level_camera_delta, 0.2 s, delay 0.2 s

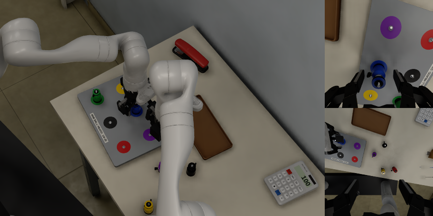R 53 1291 635, 0 100 0, 71 0 -70, 85. L -42 1539 879, 0 100 0, -73 0 -68, 65. Camera 1594, 3 87 49, 100 -3 0

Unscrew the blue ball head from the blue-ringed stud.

R500500500 L500500500499551501500
